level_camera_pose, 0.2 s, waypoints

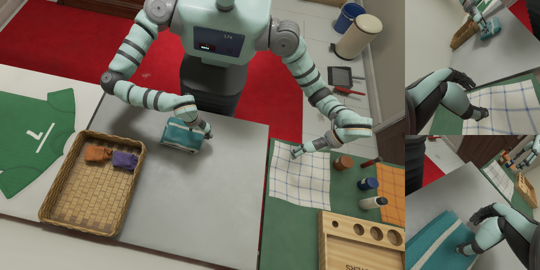R 36 818 390, -21 97 7, 94 22 -26, 54, tips 13 6 105, 17 72 106, 4 73 105. L 421 755 287, 0 100 -1, 95 0 32, 50, tips 12 -8 105, 18 -70 105, 4 -71 105. Base. Camera 883, 6 91 42, 100 -6 0
R509704348479597507594522474054t500500500i500500500m500500500 L605689322500600499595500532050t500500500i500500500m500500500 B500500500

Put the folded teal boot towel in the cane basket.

R509708347478597506594522474054
